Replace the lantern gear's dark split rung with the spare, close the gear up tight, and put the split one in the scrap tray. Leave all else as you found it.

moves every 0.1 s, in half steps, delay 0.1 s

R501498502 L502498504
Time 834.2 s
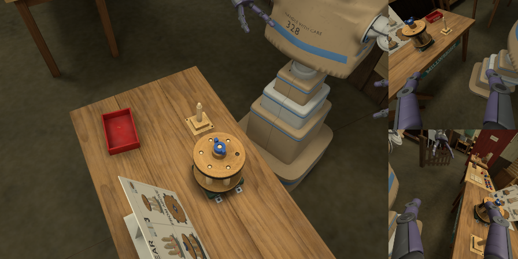C554 R552676494550538422428469438126t500426646i500574647e510648606 L637688419427565522535508593126t500575646i500426647e725664442

B502501499
B507505495
R499498503 B514510490
B522515486
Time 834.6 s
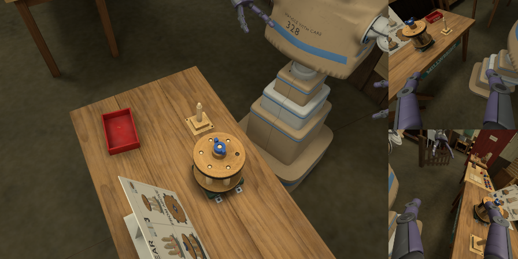C554 R551676493549538422427469439126t500426646i500574647e510648605 L636688417428565523536508593126t500575646i500426647e725665440

B528520481
B535524476
B541528473
B544530471
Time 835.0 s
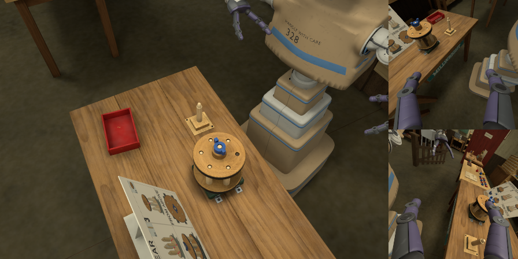C554 R546676481544538419424469443126t500426646i500574647e512648597 L626688401429565527542508590126t500575646i500426647e716664421

B547532468
B551534466
B553535465
B552535466
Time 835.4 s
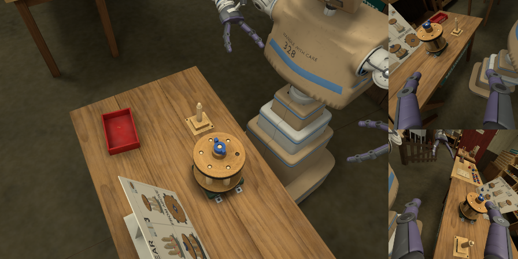C554 R536676465537539415419469451126t500426646i500574647e513648584 L608688377432565534550508586126t500575646i500426647e701664389

B551535466
L502496504 B548532468
B545530470
B540527473
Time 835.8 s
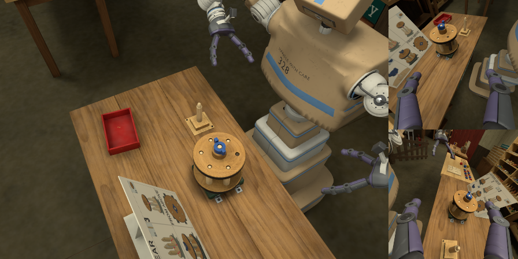C554 R524676449528539412414469459126t500426646i500574647e513648570 L587688355436565540558508581126t500575646i500426647e681664358

B535524476
B529520481
B522515486
B514510490
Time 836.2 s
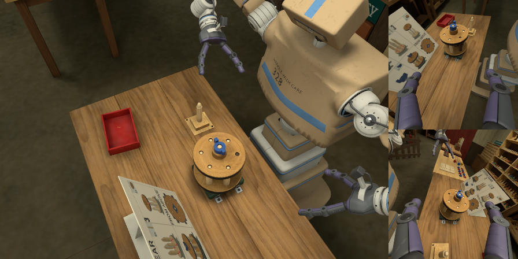C554 R516676439523539411412469464126t500426646i500574647e512648560 L572688341438565544563508577126t500575646i500426647e665664337

B506505495
hold
hold
hold
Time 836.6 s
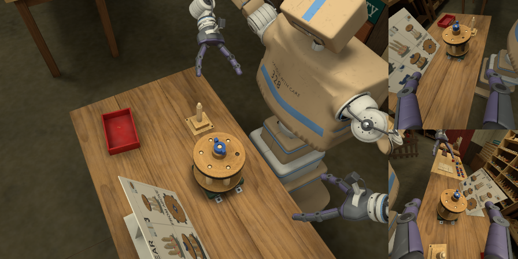C554 R515676438521538410411469466126t500426646i500574647e512648558 L570688339439565545564508576126t500575646i500426647e660665331

hold
hold
hold
hold
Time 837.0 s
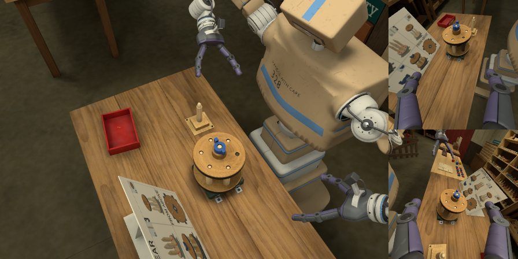C554 R514676438521539410411469465126t500426646i500574647e512648558 L570688339439565545564508576126t500575646i500426647e660664331

hold
L501500502499502503500
L499502503499506507500
L497502504498508510500
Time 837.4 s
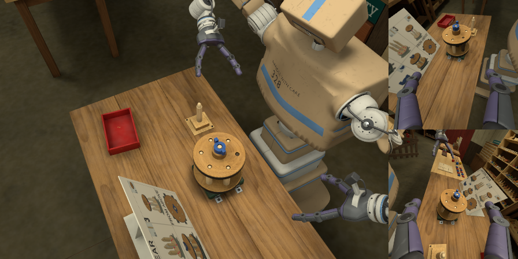C554 R514676438521539410411469465126t500426646i500574647e512648558 L570688339438564546565509575126t500575646i500426647e660665331

L494504505500510513500
L491506509499514516500
L486508513496520520500
L480510518493524523500e479536484
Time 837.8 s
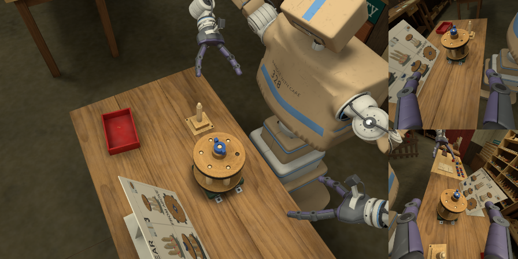C554 R514676438522539410411469465126t500426646i500574647e512648558 L568690340436558551570517569126t500575646i500426647e660670329

L474508525492526524500e467542478
L469506533488530526500e459540475
L464506540485534529500e453532476
L460504546483538530500e445528478
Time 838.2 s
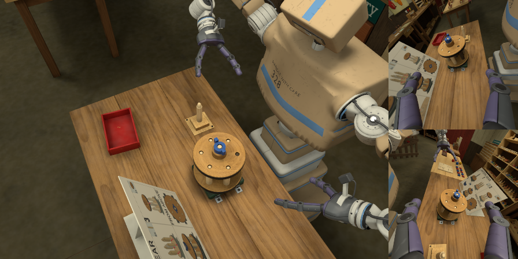C554 R514676438521539410411469465126t500426646i500574647e512648558 L561692345438551560578535551126t500575646i500426647e654678325

L459500553478540528500e432520475
L459496557474542528500e432500479
L459494562469546528500e430480483
L464494559465546528500e430468489
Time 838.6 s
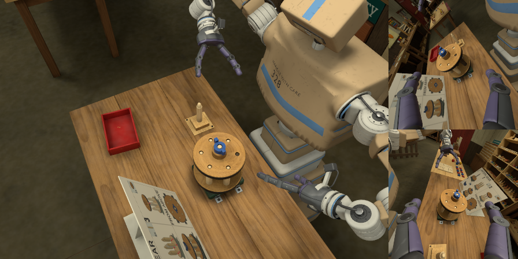C554 R514676438521539410411469465126t500426646i500574647e512647558 L552692356448550569580558519126t500575646i500426647e642681320

L470494554461544525500e434458492
L474496548458542524500e439444502
L480496541457538521500e446438508
L485498529456536519500e456432514
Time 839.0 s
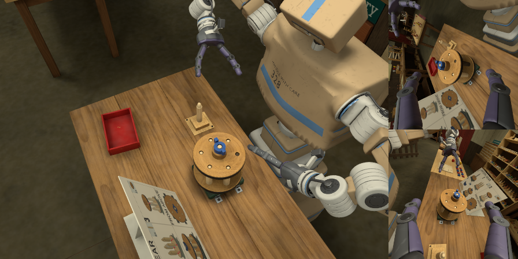C554 R514676438521539410411469465126t500426646i500574647e512648558 L546692367460561568567570476126t500575646i500426647e628673319

L489498519453532518500e463428520
L493496508454528515500e474426525
L497494499457524512500e482430528
L497492490460520510500e489434532
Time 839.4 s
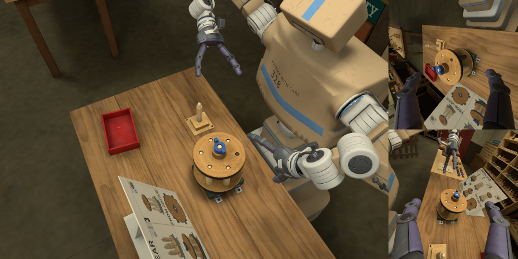C554 R514676438522539410411469465126t500426646i500574647e512647558 L544693369467578553549563440126t500575646i500426647e621658323

L499490485464516508500e495440531
L503490483468514507500e499448529
L505490482473510504500e500460524
L504492485479506503500e501468521
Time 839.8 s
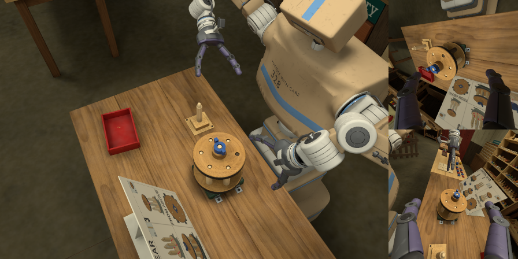C554 R514676438522538410411469465126t500426646i500574647e512648558 L544691365467587537537548420126t500575646i500426647e620646329

L504492489484504503500
L504494494490502503500
hold
hold
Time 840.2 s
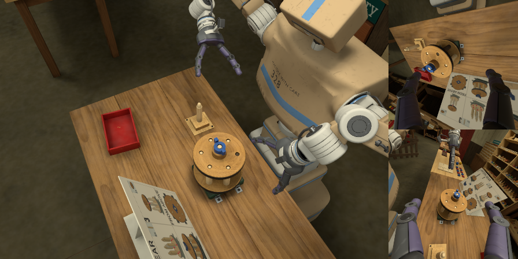C554 R514676438522538410411469465126t500426646i500574647e512648558 L544691363467590529534540415126t500575646i500426647e621641332

hold
hold
hold
L504496503
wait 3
L499498503497506499500t500488500i500512500
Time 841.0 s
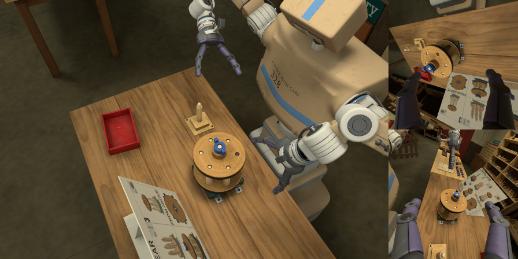C554 R514676438521538410411469465126t500426646i500574647e512648558 L544690363467590529535540415126t500575646i500426647e621641332

L496498506496512500500
L491498513492522502500t500489500i500511500
L486500518487534504500t500493499i500510499
L480502523480548505500t500494500i500511500
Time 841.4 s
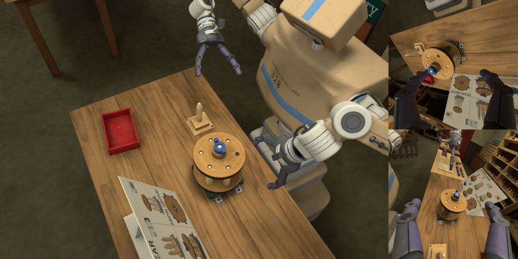C554 R514676438521538410411469466126t500426646i500574647e512648558 L542691365470591529524536410106t500561646i500439647e619639333

L474502528478556506500t500495500i500511500
L469502533474564506500t500494500i500512500e447464547
L469502533472568507500t500493500i500512500e448462554
L468502535473570508500t500492500i500512500e449466555
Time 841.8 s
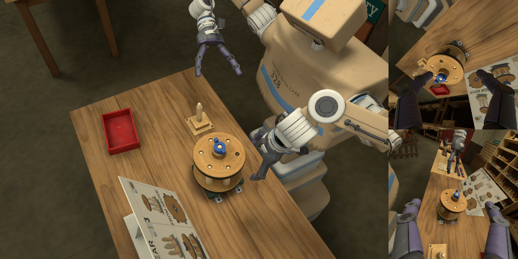C554 R514676438521539410411469466126t500426646i500574647e512648558 L537692370478595524482520404084t500554646i500453647e609633340

L468504535475572508500t500492500i500510500
L470504534476572505500t500492500i500505500
L467502533478572504500t500492500i500504500
L467502533480574501500t500492500i500502500
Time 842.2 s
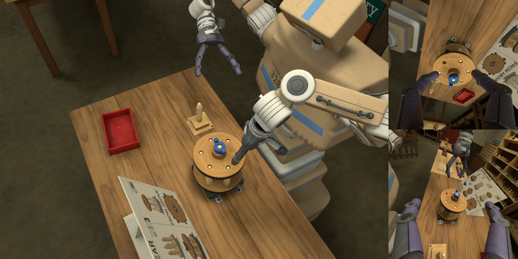C554 R514676438521539410411469466126t500426646i500574647e512648558 L529693377485598516435503424064t500544646i500463647e599627352

L467504533484574499500t500498500i500505500
L469504533486574498500t500490498i500518496
L470504534486576498500t500496499i500505499
L471504532486572498500t500498500i500495500
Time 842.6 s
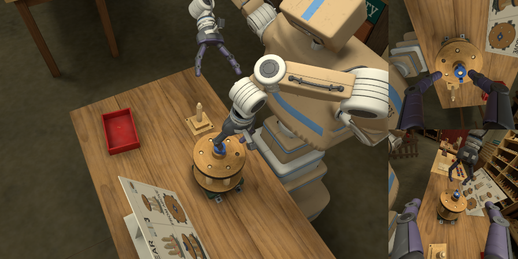C554 R514676438521538410411469466126t500426646i500574647e512647558 L522694384494599510405498470044t500535645i500474645e588624368

L474502528488564497500i500490502
L478502524488556497500
L484502519491544500500
L490500511496530500500
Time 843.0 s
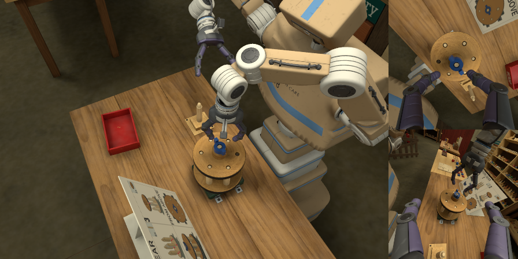C554 R514676438521538410411469466126t500426646i500574647e512647558 L516695390500600502401500514053t500536646i500466647e580625384

L496498506497516499500
L499498503498508501500
hold
hold
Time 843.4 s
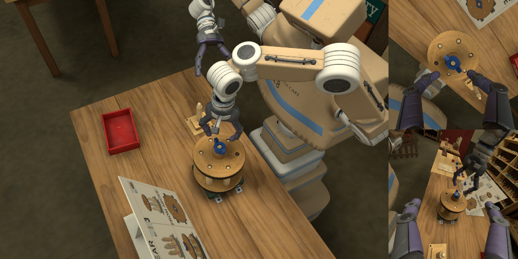C554 R514676438522538410411469466126t500426646i500574647e512647558 L515695391501600500403501526053t500536646i500466647e578626388

hold
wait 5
L505498497
hold
hold
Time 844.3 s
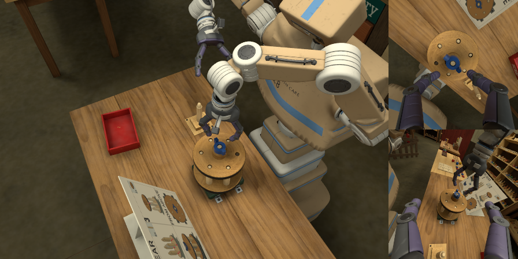C554 R514676438522538410411469466126t500426646i500574647e512647558 L515695391500600500403500526053t500536646i500466647e579626388

L504498498
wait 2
L504498498500506500500
L504500498500512500500
L504502498500524500500
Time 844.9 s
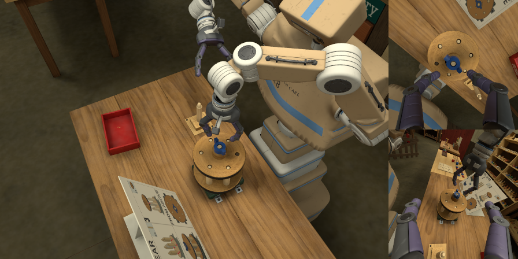C554 R514676438522538410411469466126t500426646i500574647e512647558 L515695391500600500404500527053t500536646i500466647e579626388

L504502498500538500500e493506499
L503502496500554500500
L501504497500566500500e492506497
L504504498500572500500
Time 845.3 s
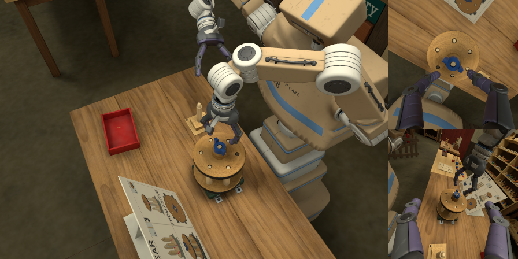C554 R514676438522538410411469466126t500426646i500574647e512647558 L515696391501600500415501552053t500536646i500466647e579626387

L504506498500578500500e491508495
L503506496500578500500
L503506496502580499500e491508495
L503504496502580499500e491508495
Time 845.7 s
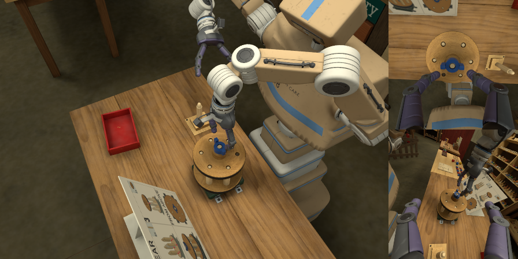C554 R514676438522538410411469466126t500426646i500574647e512647558 L515698390501600500454501589053t500536646i500465647e578627387

L504504498501580502500
L503504496501578502500e496504497
L503504496500578500500
L502506499500568500500
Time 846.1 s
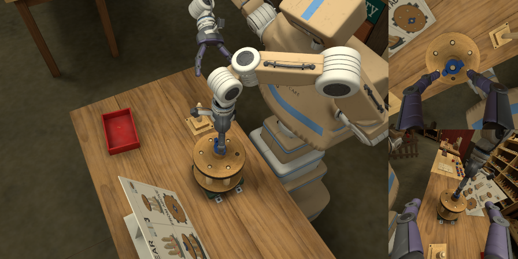C554 R514676438522538410411469466126t500426646i500574647e512647558 L515699390500600500510500599053t500536646i500465647e578627385

L504506498500556500500
L504520498500538500500
L504534498501524502500
L504538498
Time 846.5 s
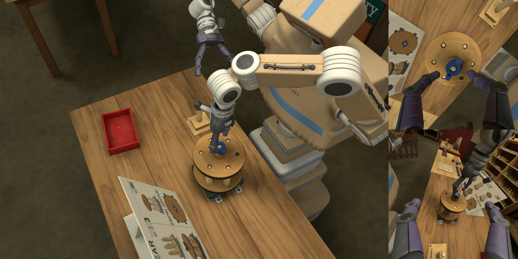C554 R514676438521538410411469466126t500426646i500574647e512647558 L515702390501600499549500587053t500536646i500465647e578627386

L504530498t500494500i500506500
L502514499500500500500t500488500i500512500
Lt500488500i500512500
Lt500494499i500511498
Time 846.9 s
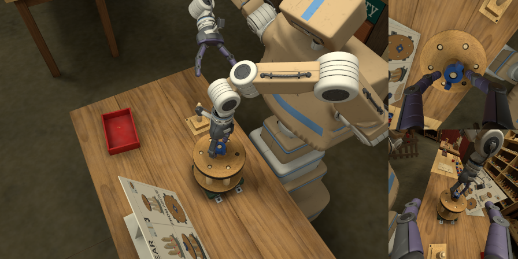C554 R514676438522538410411469466126t500426646i500574647e512648558 L515709390500600500554500584043t500530646i500470647e577628383

L504498498t500486495i500522492
Lt500480492i500530487
L504498500500492500500t500480492i500529487
L504496500500456500500t500477491i500532485e488512488
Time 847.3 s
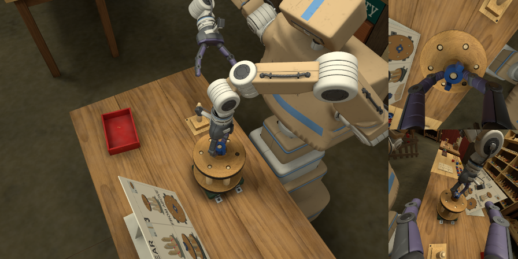C554 R514676438522538410411469466126t500426646i500574647e512647558 L514709390500600500554500584031t500525645i500477646e577628383

L504496498501416502500i500533485
L504496498500396500500t500477491
L504496498500392500500
L504496500500390500500
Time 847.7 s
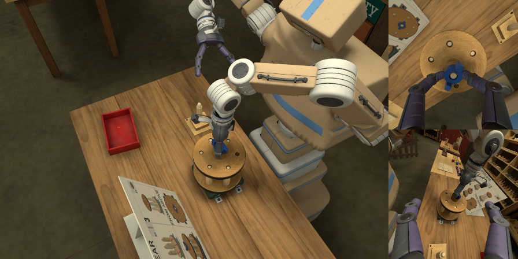C554 R514676438521538410411469466126t500426646i500574647e512647558 L515709390500600500507500600031t500524645i500477646e575630380

L504496498500390500500
L504496498500392500500
L503496501500392500500
L503496501500390500500e487514504
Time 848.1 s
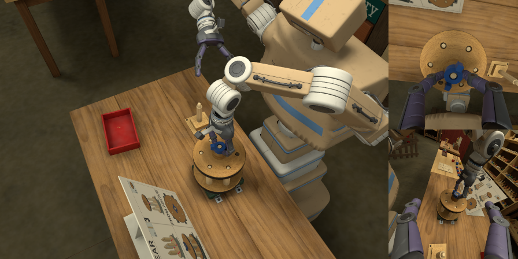C554 R514676438521538410411469466126t500426646i500574647e512647558 L515708390500600500433500574031t500524645i500477646e572633378

L504496498500390500500e491504509
L504496498500390500500t500478492i500532486
L504496498500390500500e495500507
L504496498500390500500
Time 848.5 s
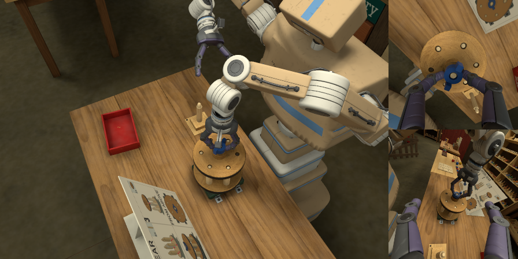C554 R514676438521538410411469466126t500426646i500574647e512647558 L515708390500600500400500503031t500524645i500477646e570635377

L504496500500390500500e497498508
L504496498500390500500t500479492i500531486e500498509
L504496498500392500500t500480493i500530487e495500509
L504496498500392500500e496502506
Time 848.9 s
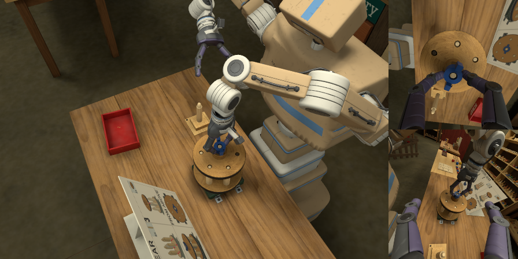C554 R514676438522538410411469466126t500426646i500574647e512648558 L515708390500600500428500430031t500524645i500476646e571635378

L504496498500390500500e496502506
L504496498500390500500t500481493i500529488e496502506
L504496498500390500500e495502504
L504496498500390500500e498500505
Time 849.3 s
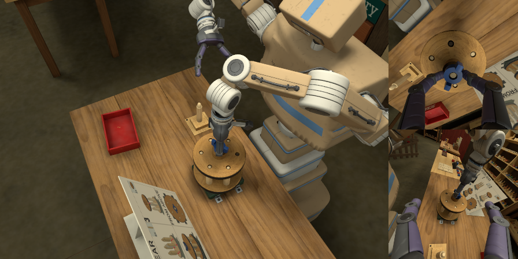C554 R514676438522538410411469466126t500426646i500574647e512648558 L515708390500600500499500400031t500524645i500476646e571635378

L504496498500392500500e496500506
L504496498500392500500e497500504
L504496498500396500500t500486495i500521492
L504496498500434500500t500495499i500508498
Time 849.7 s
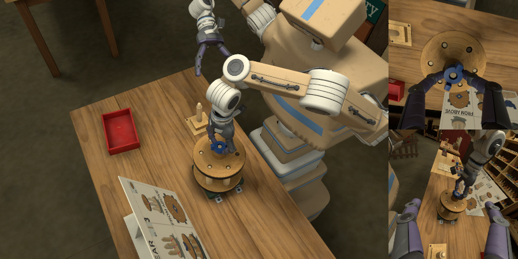C554 R514676438521538410411469466126t500426646i500574647e512647558 L515708390501600500571500429031t500524645i500476646e571635378

L504498498500474500500t500501500i500499500
Lt500503500i500497500
Lt500504500i500495500
Lt500517500i500483500
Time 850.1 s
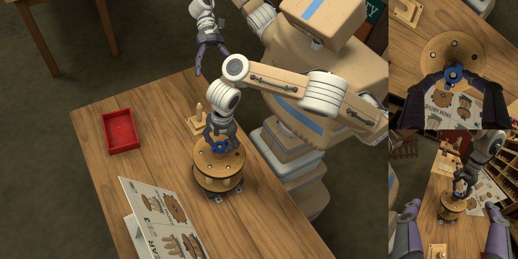C554 R514676438522538410411469466126t500426646i500574647e512647558 L515708390500600500588500453036t500526646i500474647e570636377

Lt500515500
Lt500510500i500489500
hold
hold
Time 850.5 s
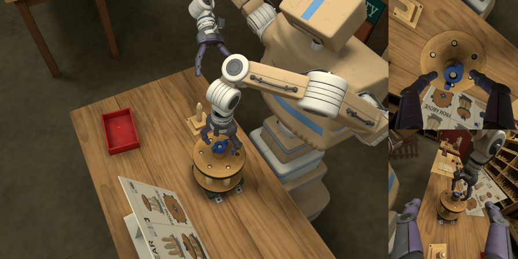C554 R514676438522538410411469466126t500426646i500574647e512647558 L515708389501600500588500453065t500541646i500459647e570636378

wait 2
L503498501500544500500
L503498501500588500500e515484513
L504498500501606502500
L506496499501610502500
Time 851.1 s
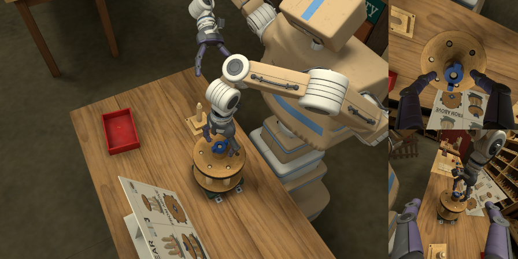C554 R514676438522538410411469466126t500426646i500574647e512647558 L514708390501600500570500428067t500542646i500459647e571634379

L504496498500612500500
L504498498500610500500
L503498501500610500500
L504498498501610502500e498500501
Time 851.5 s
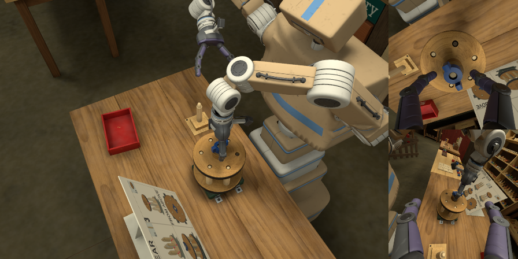C554 R514676438522538410411469466126t500426646i500574647e512647558 L515708390501600500497500400067t500542646i500459647e574631381

L504498498501608502500
L504498498502608499500e495506498
L504498500500608500500
L503498501500612500500e494506501
